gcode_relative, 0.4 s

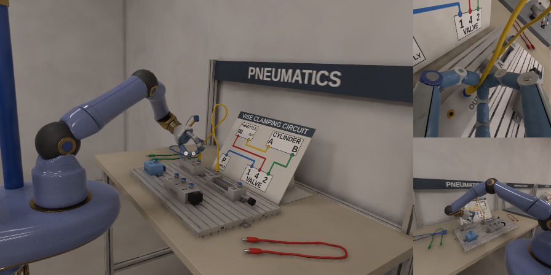R 591 146 122, 36 -82 -45, -92 -40 0, 2, tips 0 -13 133, 6 5 132, -5 4 133. Base. Camera 5 -887 461, 49 84 -23, 87 -50 6

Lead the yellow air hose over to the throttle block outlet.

G91 G1 X-3.7 Y4.4 Z-4.1 A0.0 B0.0 C0.0 S0.0
M100 (thumb) 0.0 1.1 -0.6
M100 (index) -1.6 -1.2 -2.1
M100 (middle) 2.1 -1.7 -2.2
